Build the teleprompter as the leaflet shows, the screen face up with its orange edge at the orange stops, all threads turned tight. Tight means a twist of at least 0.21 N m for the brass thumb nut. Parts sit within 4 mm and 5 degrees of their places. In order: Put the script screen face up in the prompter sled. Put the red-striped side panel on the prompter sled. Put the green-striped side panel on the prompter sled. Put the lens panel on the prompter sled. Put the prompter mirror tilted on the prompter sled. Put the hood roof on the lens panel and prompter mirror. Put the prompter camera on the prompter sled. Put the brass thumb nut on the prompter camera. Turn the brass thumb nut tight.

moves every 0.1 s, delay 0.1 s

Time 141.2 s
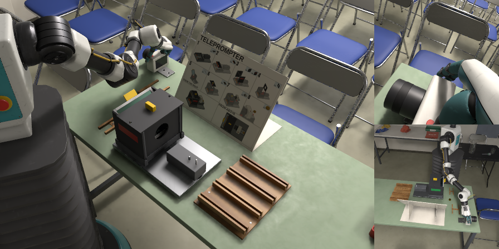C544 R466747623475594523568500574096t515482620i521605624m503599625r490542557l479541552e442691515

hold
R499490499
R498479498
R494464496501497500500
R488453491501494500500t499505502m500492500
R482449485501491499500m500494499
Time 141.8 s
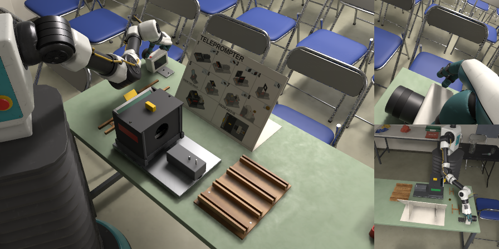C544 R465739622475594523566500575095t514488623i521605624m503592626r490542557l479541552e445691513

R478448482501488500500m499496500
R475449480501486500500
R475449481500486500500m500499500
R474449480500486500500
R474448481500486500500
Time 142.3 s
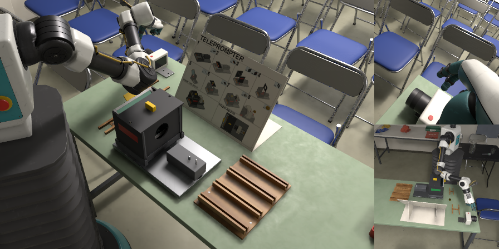C544 R454716614472594519551498586092t513489623i521605624m502586625r490542557l479541552e458689504

R474448480501485500500
R475449481501486500500
R477454483500487501500
R480460486500489501500
R486471490500492501500
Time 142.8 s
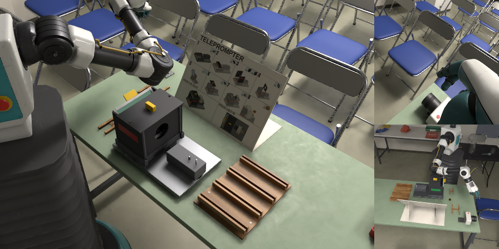C544 R443694606468594514531497595092t513489623i521605624m503586625r490542557l479541552e472677501

R491481493500495500500
R495490497
hold
R498498500
hold
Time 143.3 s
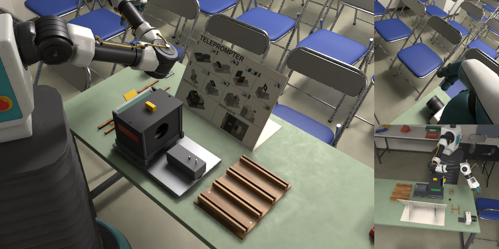C544 R440688603467594512526497597092t513489623i521605624m503586625r490542557l479541552e476670501

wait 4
R499499501
hold
hold
hold
R503505502500502500500t502502501i503498501m504517500r500499507l500498506
R508513505500505500500t502499500i503501500m504520500
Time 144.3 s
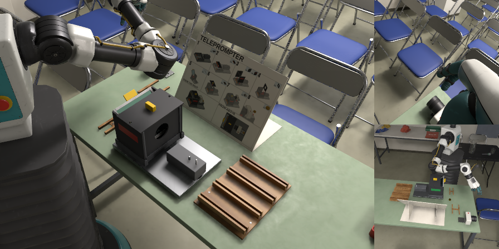C544 R440688604467594512526497597092t513489623i521605624m503586625r490542557l479541552e476671501

R515526509499509500500
R519534512499512500500
R523541514499514500500r500500502l500500502
R525544515500515500500
R526545515500515500500r500500502
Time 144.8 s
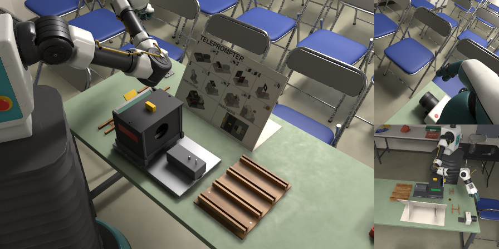C544 R447700608469594515539498592096t515488623i524606624m506606625r490540564l479539558e469679502

R526545515499515500500
R526544515499515500500
R525544515499515500500
R523539514500514500500
R518532511500512499500
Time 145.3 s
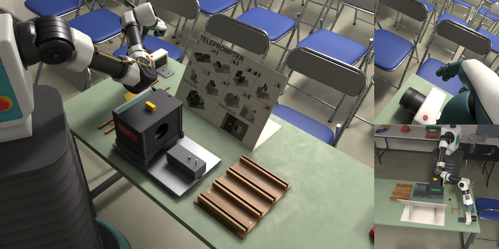C544 R460722616472594521560500580096t515488623i524606624m507606625r490540566l479539559e457689505

R513521507500508499500
R508513504500505499500
hold
hold
hold
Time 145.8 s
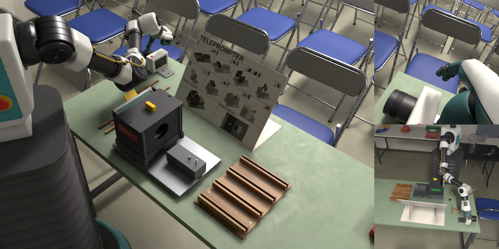C544 R466733620475594523569501572096t515488623i524606624m507606625r490540566l479539559e450691510

R499498499
hold
hold
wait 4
Rt499495498i498509496m498511498
hold
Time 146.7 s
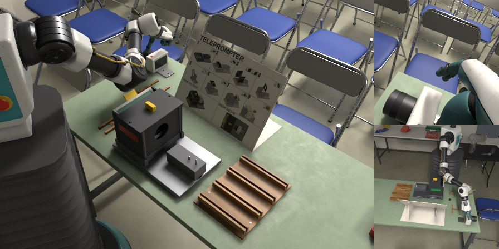C544 R466733620475594524569500572096t515488623i524606624m506607625r490540566l479539559e450691510

Rm498510498
Ri500502499m499505499
hold
hold
hold
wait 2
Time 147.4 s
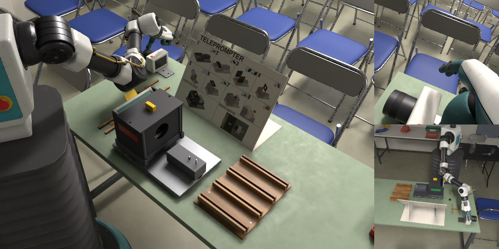C544 R466733620475594524569500572096t514483621i522615620m504620623r490540566l479539559e450691510

hold
hold
R500498498
hold
hold
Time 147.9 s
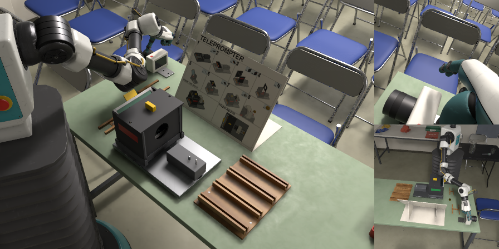C544 R467733620475594524569500572096t514483621i522615620m504620623r490540566l479539559e450691510

hold
R498508500
R497518501
R495528502
R495530503501501500500
R496527502
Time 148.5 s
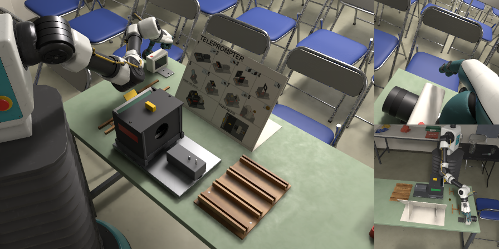C544 R466739620475594523569500572096t514483621i522615620m504620623r490540566l479539559e447692511

R496519501
R498508500
R498502499
hold
hold
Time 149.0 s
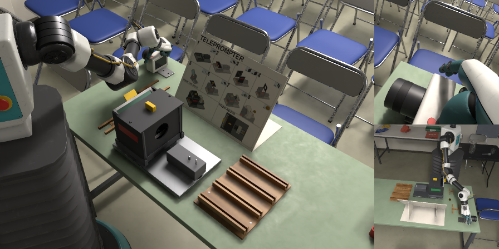C544 R465748622475594524570500572096t514482621i522615620m504620623r490540566l479539559e442693513

Rt501505502i502482505m502482502
hold
Ri501485504
Ri500496502m501494501
Ri500497501m500494500
Rt500519505i499488502m500492501r500500499l500500499
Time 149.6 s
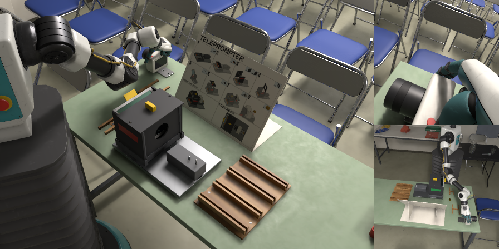C544 R465748622476594524570500572096t515483621i524603625m506602625r490540566l479539559e442693513

Rt500535506i499479502m500485500r500500497l501500498
Rt501550505i498473502m500478500l501501497
Rm500478499r500500497
Ri499473502m500477499r500500497l501500497
Rt501545503i499472502l500500498
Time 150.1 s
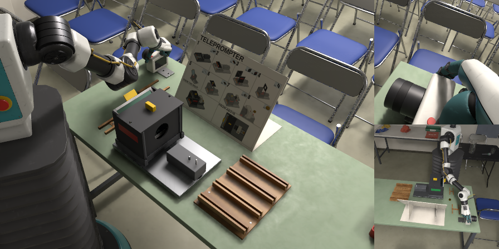C544 R465747621475594524570500571096t515488623i524601624m506601625r490541563l479540556e442693513

Rr500500497l500500498
Rr500500497l500500498
hold
Rr499501497l500501498
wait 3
Rt499512501i495490501m496489500r500501499l500501499
Rt499511501m496488500
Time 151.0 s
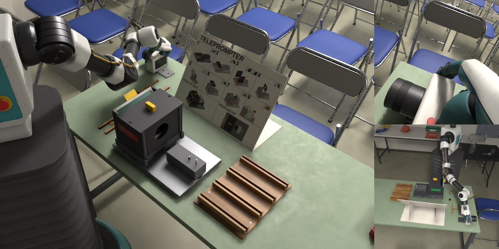C544 R465747621475594524570500571096t515488623i524601624m507601625r490541557l479541552e442693513

hold
Rt500512501
Rt499513501i499488502
Rt498513500i499488502
hold
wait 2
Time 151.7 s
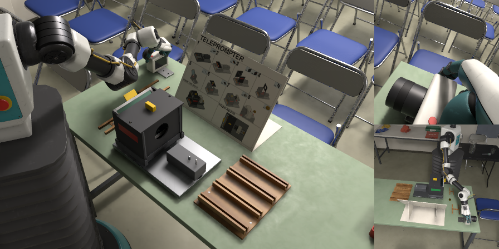C544 R465748622476594524570499572095t516493623i520603623m503602625r490542556l478542551e442693513

R500490498
R500482498
R500473499
R499469499
R499472498
R499478499
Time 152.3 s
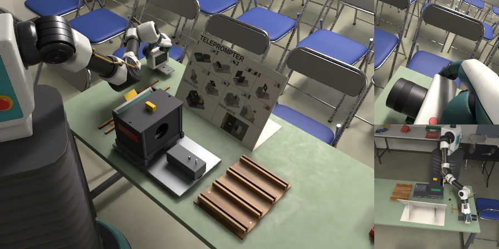C544 R465741621476594524570500571095t514492623i519602623m502602625r490542556l478542551e445692511

hold
hold
hold
R496487496500498500500
R493476494501496500500
